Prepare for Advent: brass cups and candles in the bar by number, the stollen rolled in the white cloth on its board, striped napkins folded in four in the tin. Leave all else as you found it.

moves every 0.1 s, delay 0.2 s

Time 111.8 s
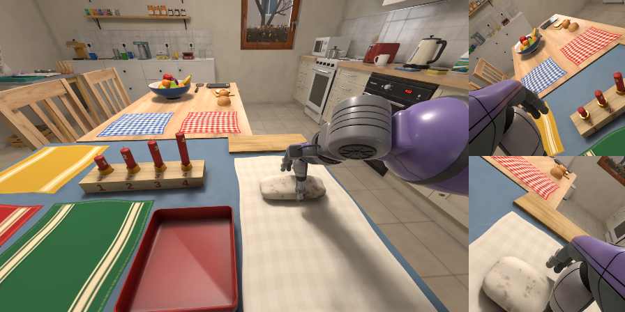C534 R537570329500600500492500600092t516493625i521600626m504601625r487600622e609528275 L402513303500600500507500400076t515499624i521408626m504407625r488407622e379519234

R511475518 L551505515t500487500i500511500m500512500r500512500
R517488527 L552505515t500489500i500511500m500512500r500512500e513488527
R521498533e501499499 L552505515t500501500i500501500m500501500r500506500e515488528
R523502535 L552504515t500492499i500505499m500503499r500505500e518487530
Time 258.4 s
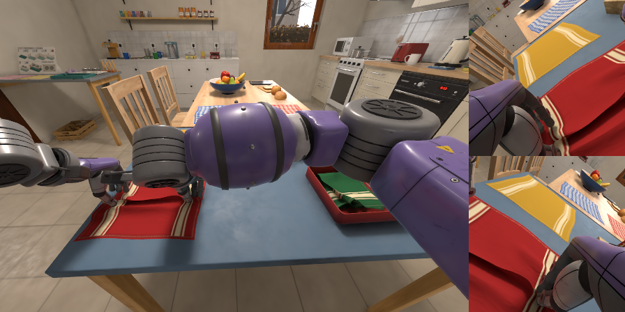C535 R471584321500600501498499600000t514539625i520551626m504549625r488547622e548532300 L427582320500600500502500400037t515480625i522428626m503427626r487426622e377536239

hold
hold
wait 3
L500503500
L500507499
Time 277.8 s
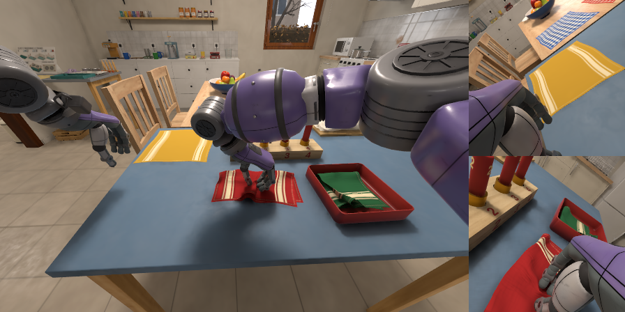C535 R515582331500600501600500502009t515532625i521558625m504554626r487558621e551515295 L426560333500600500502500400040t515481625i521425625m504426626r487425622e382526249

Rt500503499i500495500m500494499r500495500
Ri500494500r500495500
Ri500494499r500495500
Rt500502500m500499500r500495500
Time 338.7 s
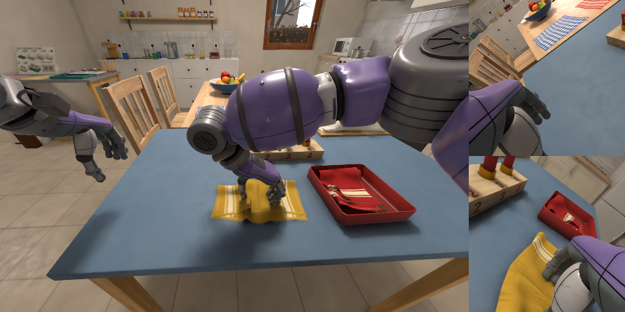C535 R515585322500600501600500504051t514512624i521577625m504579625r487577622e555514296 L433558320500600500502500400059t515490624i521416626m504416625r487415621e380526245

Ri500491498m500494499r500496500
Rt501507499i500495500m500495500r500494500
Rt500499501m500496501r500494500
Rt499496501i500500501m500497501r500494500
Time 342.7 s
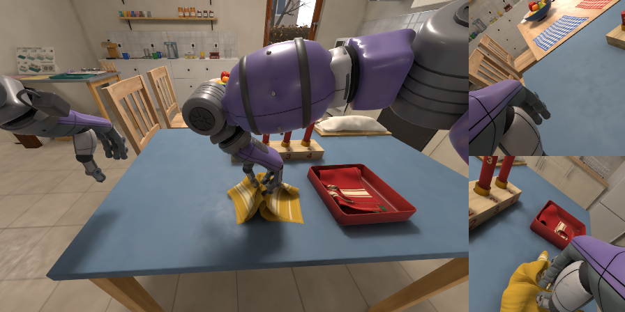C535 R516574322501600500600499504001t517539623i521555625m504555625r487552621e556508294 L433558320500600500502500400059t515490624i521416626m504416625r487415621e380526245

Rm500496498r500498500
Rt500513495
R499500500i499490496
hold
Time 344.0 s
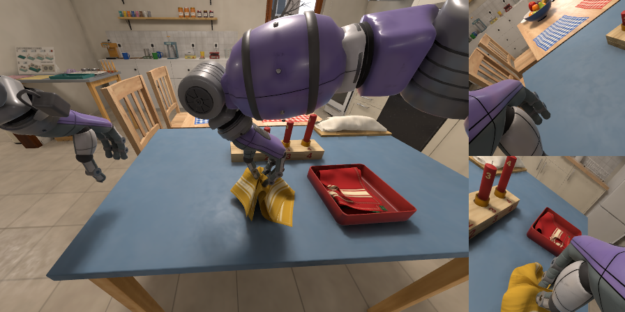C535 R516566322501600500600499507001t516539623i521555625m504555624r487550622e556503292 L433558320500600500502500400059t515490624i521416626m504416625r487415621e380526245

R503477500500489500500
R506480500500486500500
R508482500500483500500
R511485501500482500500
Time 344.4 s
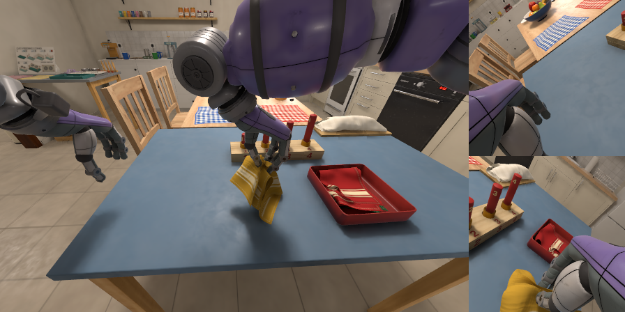C535 R516556322501600501598499520001t516539623i520555625m504555624r487550622e560498289 L433558320500600500502500400059t515490624i521416626m504416625r487415621e380526245

R513488501500482499500
R514491501500482500500
R514494500500482500500m500496499
R512497500500487500500
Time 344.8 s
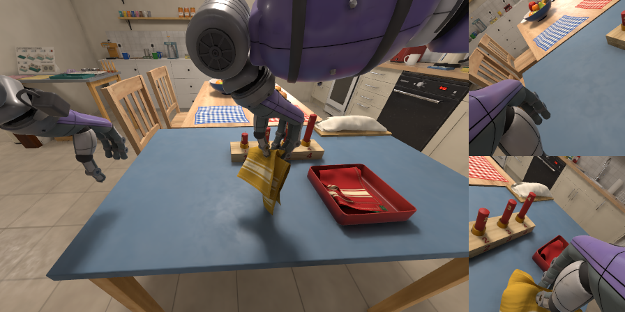C535 R521550322501600501590499545001t517539623i520555625m504555624r487550622e569496285 L433558320500600500502500400059t515490624i521416626m504416625r487415621e380526245

R509498501500491500500
R505499501i500489496
Rt500514495
hold
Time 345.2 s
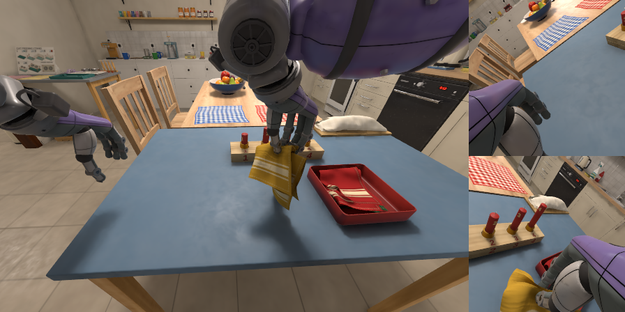C535 R525549323501600501580499559001t517539623i520555626m504554625r487550622e576497283 L433558320500600500502500400059t515490624i521416626m504416625r487415621e379526245

Rm500496498r500499500
hold
hold
hold
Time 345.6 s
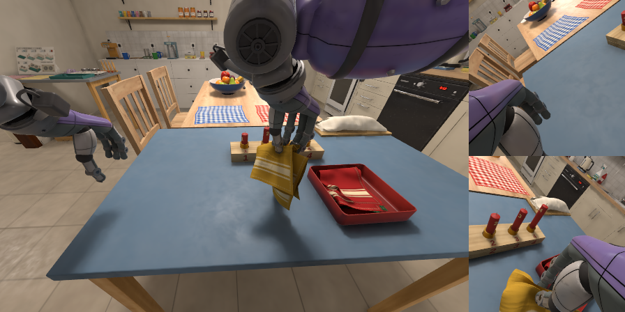C535 R525549323501600501580499559001t517539623i522555626m504554625r487550622e576496283 L433558320500600500502500400059t515490624i521416626m504416625r487415621e380526245

hold
R500500500500499500500
hold
hold
R500500500500501500500
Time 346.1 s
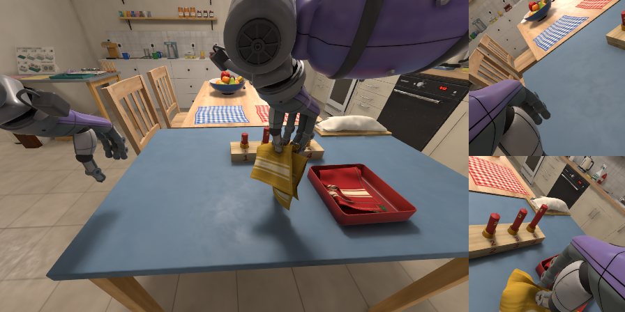C535 R525549323501600501580499560001t517539623i522555626m503554625r487549622e576497283 L433558320500600500502500400059t515490624i521416626m504416625r487415621e380526245

R504500500500503500500
R508501501500505500500
R513501501500508500500
R515501501499511500500
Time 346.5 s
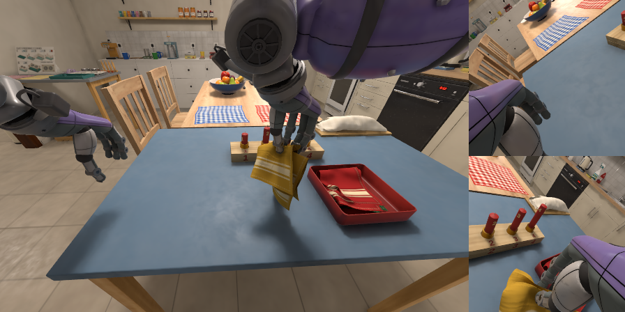C535 R527549323501600501582499557001t517539623i522555626m503554625r487549622e576497283 L433558320500600500502500400059t515490624i521416626m504416625r487415621e380526245

R519501502499513500500e505499497
R522501503500515500500
R523501502500516500500
R522502502500515500500
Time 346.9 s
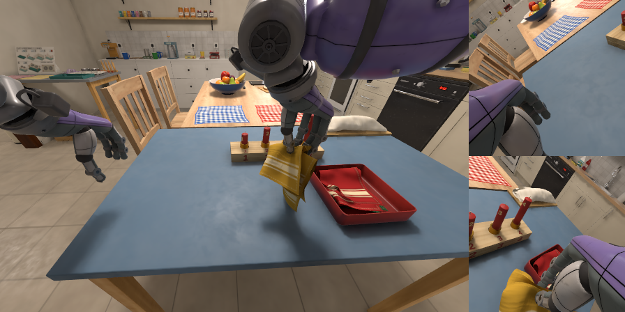C535 R534549323500600500591500542001t517539623i522555626m503554625r487549622e579497282 L433558320500600500502500400059t515490624i521416626m504416625r487415621e380526245

R521502502500514500500
R522502502500512500500
R523504501500510500500
R524505501500508500500
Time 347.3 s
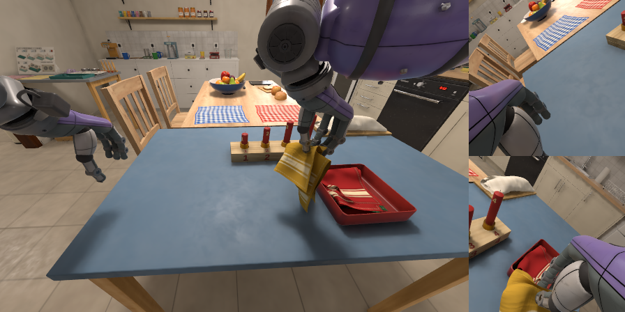C535 R543550324500600500597500523001t517539623i522555626m503554625r487549622e583499281 L433558320500600500502500400059t515490624i521416626m504416625r487415621e380526245

R523506501500506500500
R524507501500504501500
R524508501
R524508501499500502500
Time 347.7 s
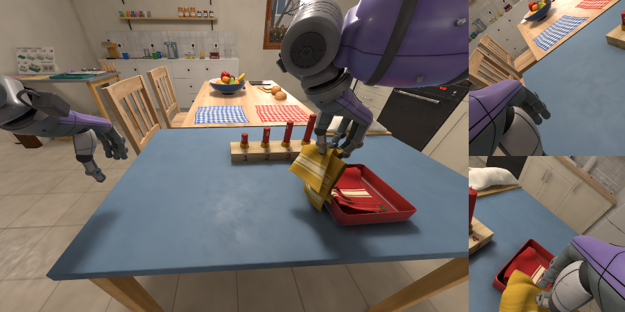C535 R553553325499600500599501513001t517539623i522555626m503554625r487549622e589502278 L433558320500600500502500400059t515490624i521416626m504416625r487415621e380526245

R524508502499500502500e518506489
R523508502500500502500e518506488
R524509501500500502500e518508488
R524509501500500502500e518509488
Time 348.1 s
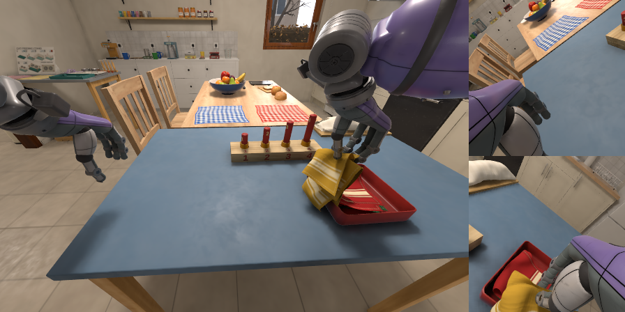C535 R563556325496600499599504513001t517539623i522555626m503554625r487549622e596505274 L433558320500600500502500400059t515490624i521416626m504416625r487415621e379526245

R523509501500500502500
R523509501500500502500
R524510501500500503500
R524510502500500503500
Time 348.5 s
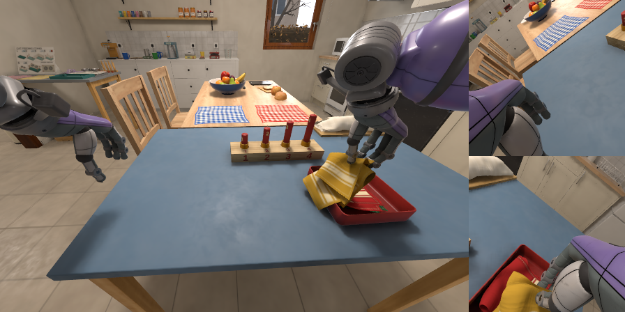C535 R572560325493600499599507513001t517539623i522555626m503554625r487549622e603509270 L433558320500600500502500400059t515490624i521416626m504416625r487415621e379526245

R524510502500500503500e515518490
R522509501499500502500
R519508501499500502500
R516506501500500502500
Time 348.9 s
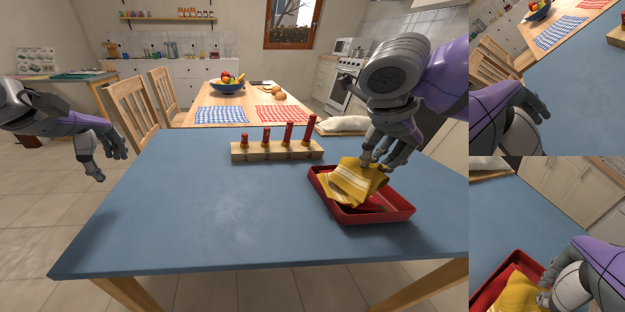C535 R582564326489599498598511513001t517539623i522555626m503554625r487549622e609515265 L433558320500600500502500400059t515490624i521416626m504416625r487415621e380526245

R513505500
R510503500500500501500
hold
R502501500
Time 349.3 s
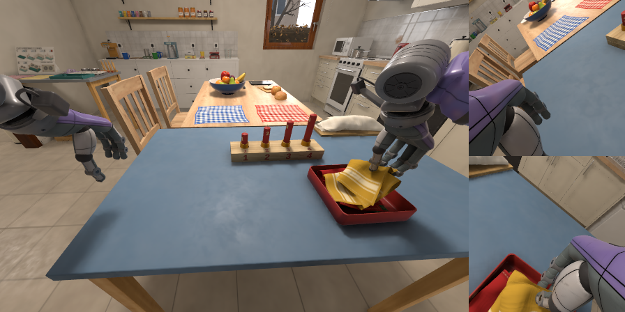C535 R587566326487599498598513513001t517539623i522555626m503554625r487549622e612517262 L433558320500600500502500400059t515490624i521416626m504416625r487415621e380526245

R500500500
hold
hold
hold
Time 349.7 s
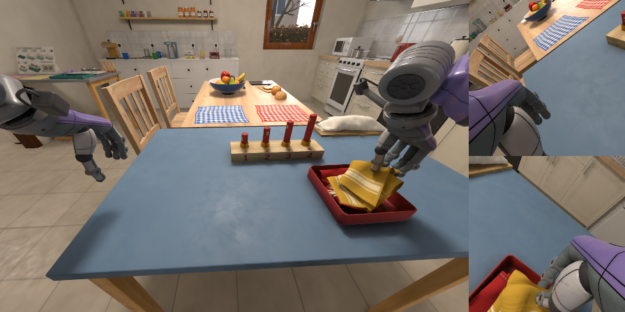C535 R588566326487599498598514513001t517539623i522555626m503554625r487549622e612517262 L433558320500600500502500400059t515490624i521416626m504416625r487415621e380526245

hold
R500499501
hold
hold
hold
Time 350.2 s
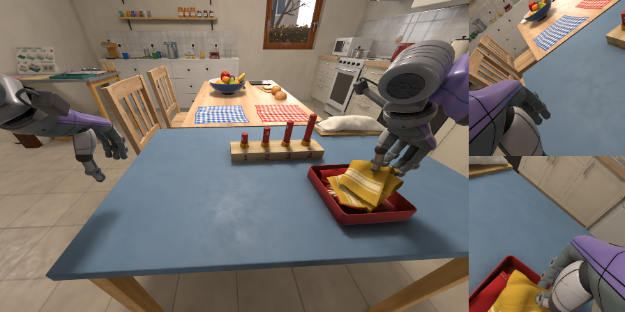C535 R588566326487599498598514513001t517539623i522555626m503554625r487549622e612517262 L433558320500600500502500400059t515490624i521416626m504416625r487415621e380526245

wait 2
R497497500
R494492500500500499500
R491487500500501498500
R489484500500501497500
R486480500501501497500
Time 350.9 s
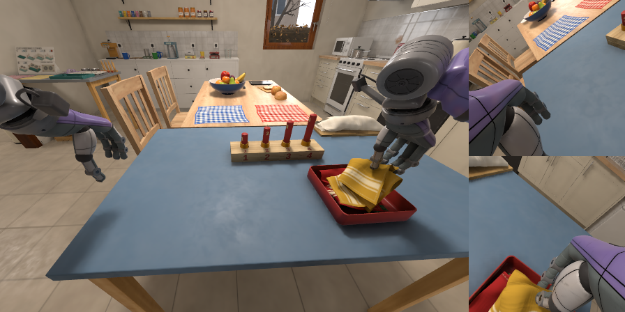C535 R586563326488599498598512513001t517539623i522555626m503554625r487549622e611516263 L433558320500600500502500400059t515490624i521416626m504416625r487415621e380526245

R484478500501501496500
R482477499500501496500
R480479500500501496500e483482511
R479481500500501496500e481476508
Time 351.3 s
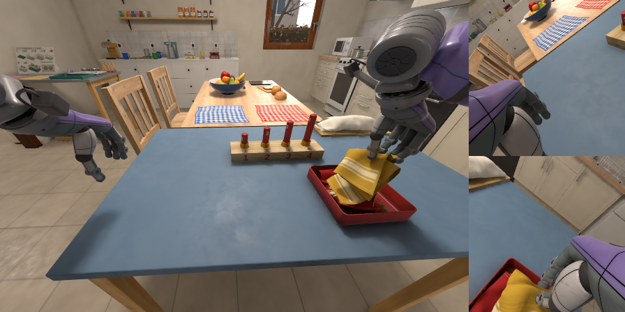C535 R580554326493600499599507512001t517539623i522555626m503554625r487549622e606511267 L433558320500600500502500400059t515490624i521416626m504416625r487415621e380526245

R478483500500502497500e480475507
R481488500500501498500e484483506
R489495501
hold
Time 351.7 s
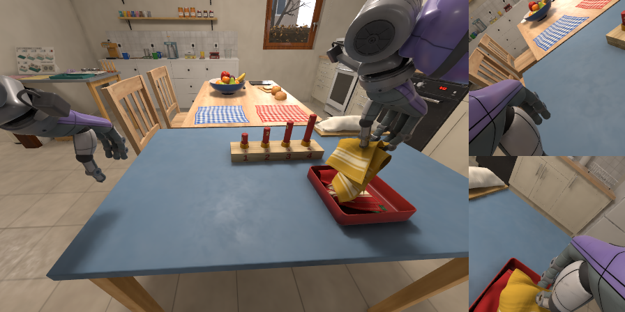C535 R571548326498600500599502510001t517539623i522555626m503554625r487549622e599502270 L433558320500600500502500400059t515490624i521416626m504416625r487415621e380526245

hold
hold
hold
hold
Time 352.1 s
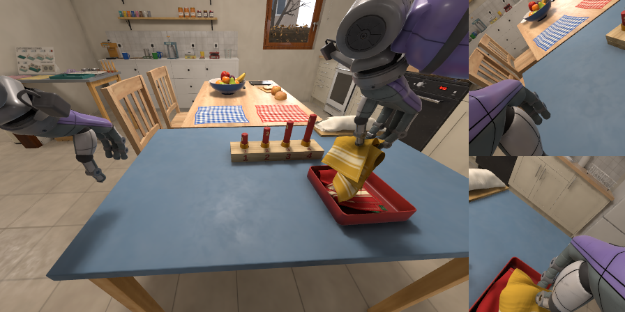C535 R570548327498600500599502510001t517539623i522555626m503554625r487549622e598502271 L433558320500600500502500400059t515490624i521416626m504416625r487415621e379526245

hold
hold
hold
hold
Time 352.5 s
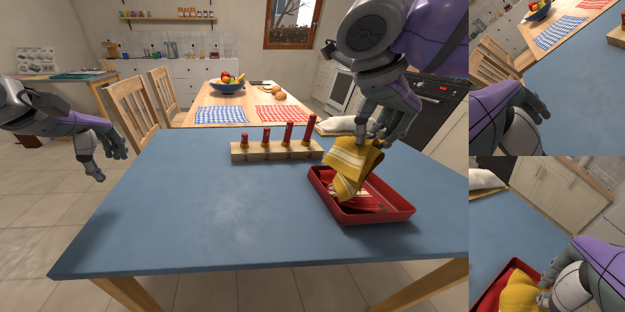C535 R570548327498600500599502510001t517539623i522555626m503554625r487549622e598502271 L433558320500600500502500400059t515490624i521416626m504416625r487415621e380526245

hold
hold
R496500500500499500500
R490500500500498500500
R484500501501496499500
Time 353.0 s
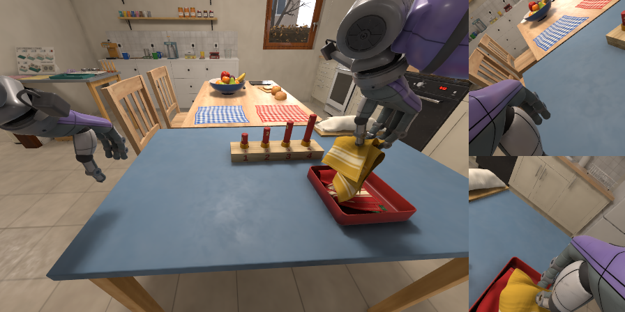C535 R570548327498600500599502510001t517539623i522555626m503554625r487549622e598502271 L433558320500600500502500400059t515490624i521416626m504416625r487415621e380526245

R481501501501495499500
R477502501500493499500
R474503502500493499500
R472505503500497499500
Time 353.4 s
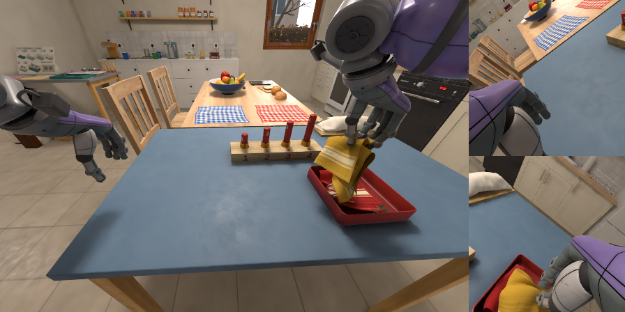C535 R564548327499600500599501516001t517539623i522555626m503554625r487549622e594501274 L433558320500600500502500400059t515490624i521416626m504416625r487415621e380526245

R472507503500501500500e478495513
R473509503500504500500
R474510502500505501500
R475511502500505501500
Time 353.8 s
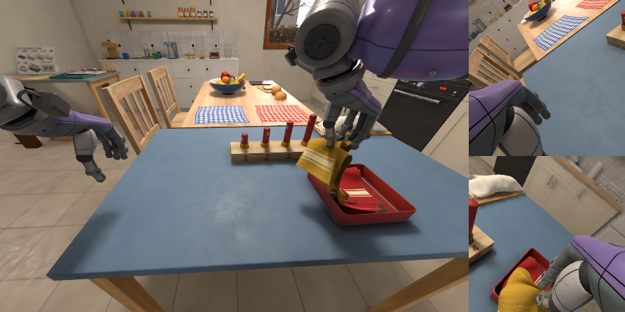C535 R553550328500600500598500519001t517539623i522555626m503554625r487549622e586499279 L433558320500600500502500400059t515490624i521416626m504416625r487415621e380526245

R475511501500505500500
R474512500500505500500
R475512500500505500500
R475513500500505500500
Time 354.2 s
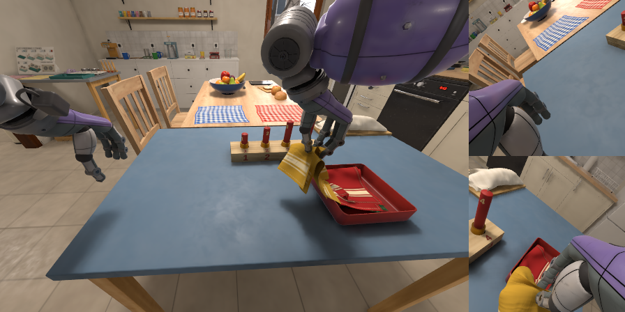C535 R542554329500600500599500512001t517539623i522555626m503554625r487549622e577500285 L433558320500600500502500400059t515490624i521416626m504416625r487415621e379526245

R475513499500505500500
R475513499
R475513499
R475513499
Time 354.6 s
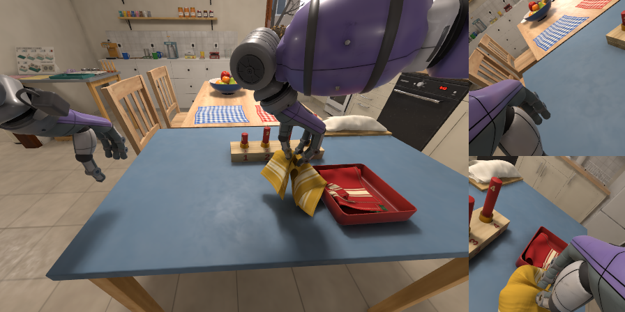C535 R532560328500600500600500505001t517539623i522555626m503554625r487549622e568503289 L433558320500600500502500400059t515490624i521416626m504416625r487415621e380526245

R475512499e478503506
R476512499
R477513499
R480512499
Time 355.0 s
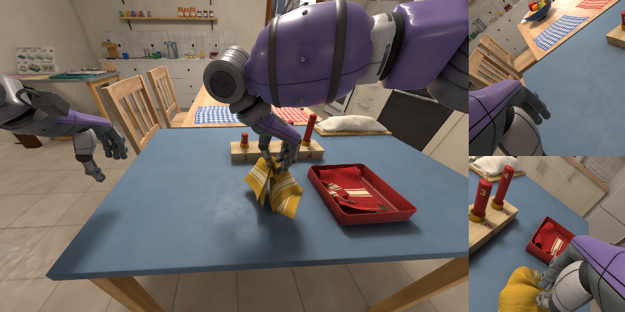C535 R522565328500600500600500505001t517539623i522555626m503554625r487549622e559505292 L433558320500600500502500400059t515490624i521416626m504416625r487415621e380526245

R483510499
R487508499
R491506500
R495503500
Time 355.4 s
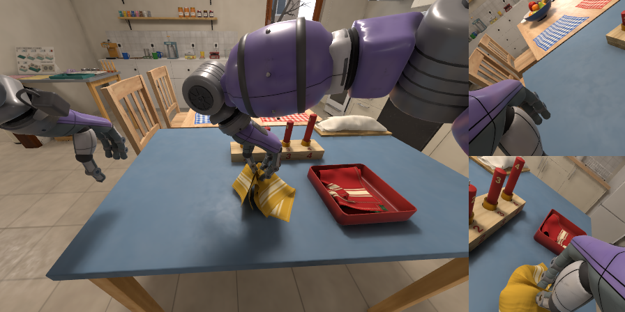C535 R514570328500600500600500505001t517539623i522555626m503554625r487549622e552508294 L433558320500600500502500400059t515490624i521416626m504416625r487415621e380526245

hold
hold
R502497500500500501500
R504494500
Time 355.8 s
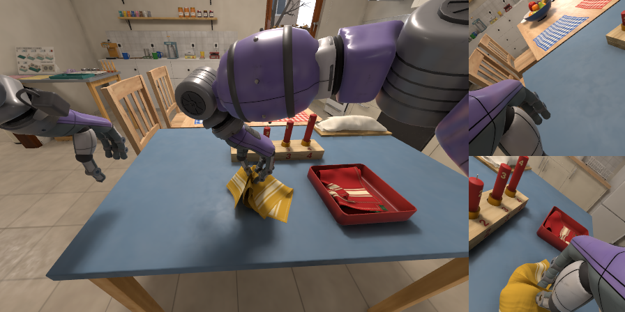C535 R512571328500600500600500505001t517539623i522555626m503554625r487549622e551508294 L433558320500600500502500400059t515490624i521416626m504416625r487415621e380526245

R506490500500500502500
R507487500500500503500
R509484501500500504500
R511483501500500504500
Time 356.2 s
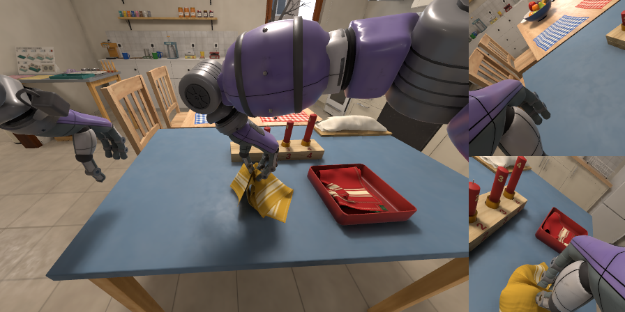C535 R514567328497600500600503505001t517539623i522555626m503554625r487549622e555506293 L433558320500600500502500400059t515490624i521416626m504416625r487415621e380526245

R511485500500500504500
R510487500500500503500
R508490500499500503500
R506492500499500502500
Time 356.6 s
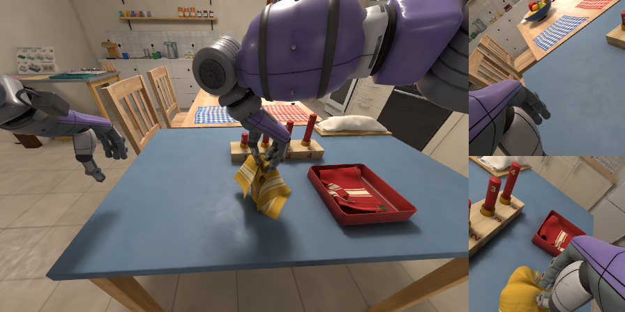C535 R518561328492600500600508505001t517539623i522555626m503554625r487549622e561504291 L433558320500600500502500400059t515490624i521416626m504416625r487415621e380526245

hold
hold
R500500501
hold
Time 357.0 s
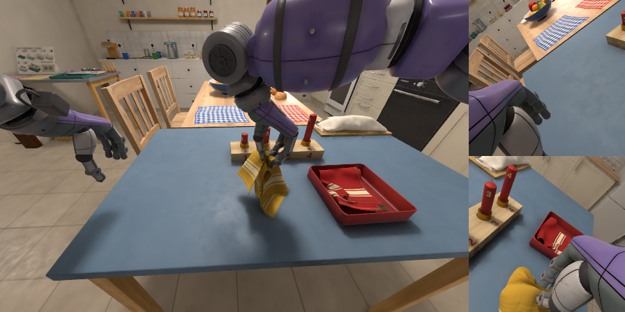C535 R519559328490599500599510505001t517539623i522555626m503554625r487549622e563503291 L433558320500600500502500400059t515490624i521416626m504416625r487415621e379526245

hold
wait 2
R499503500500500501500
R499507500
R499510500
